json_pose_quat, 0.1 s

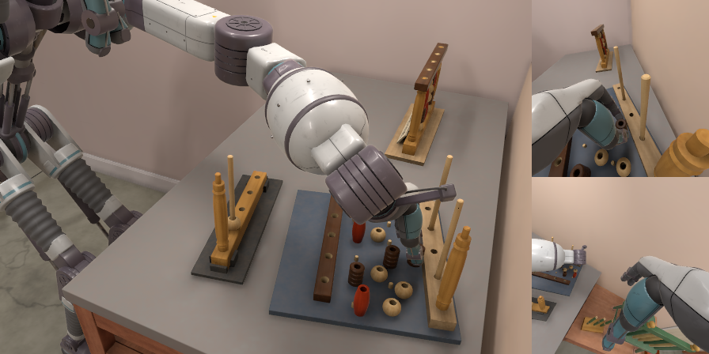R 644 -392 512, 0 0 -100, 100 0 0, 119, tips 21 -14 152, 30 130 154, 6 130 155. L 967 -29 66, 37 9 -92, 26 -97 1, 9, tips 21 -37 153, 24 -78 155, 9 -54 89. Base. Camera 1012 -674 627, -38 73 -57, 89 46 0
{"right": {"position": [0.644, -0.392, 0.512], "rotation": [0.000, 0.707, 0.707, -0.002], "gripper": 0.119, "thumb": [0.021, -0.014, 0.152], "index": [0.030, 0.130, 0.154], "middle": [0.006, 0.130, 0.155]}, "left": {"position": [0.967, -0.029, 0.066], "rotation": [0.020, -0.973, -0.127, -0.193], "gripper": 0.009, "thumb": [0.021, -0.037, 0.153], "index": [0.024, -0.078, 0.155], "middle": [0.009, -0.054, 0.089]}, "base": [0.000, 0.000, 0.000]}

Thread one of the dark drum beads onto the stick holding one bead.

{"right": {"position": [0.644, -0.391, 0.512]}, "left": {"position": [0.954, -0.029, 0.098], "rotation": [0.015, -0.976, -0.102, -0.194], "gripper": 0.000, "thumb": [0.023, -0.047, 0.151], "index": [0.025, -0.068, 0.152], "middle": [0.009, -0.054, 0.085]}}
